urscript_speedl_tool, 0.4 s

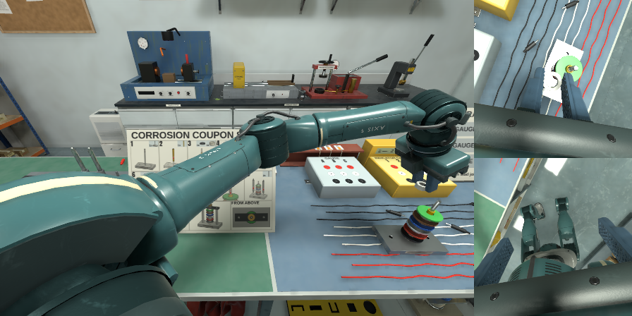R 292 52 55, 0 100 0, 72 0 -69, 110. L 446 304 346, 48 87 9, 18 0 -98, 22. Base. Head 44 34. Camera 501, 0 56 83, 100 0 0

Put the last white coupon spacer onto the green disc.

speedl(in_tool([0.000, 0.000, 0.000, 0.00, 0.00, 0.00]), a=5) # right
rq_move(0) # right
speedl(in_tool([0.036, 0.073, 0.058, 0.00, 0.01, 0.02]), a=5) # left
rq_move(223) # left
set_base([0.000, 0.000, 0.000])
set_head([0.00, 0.00])
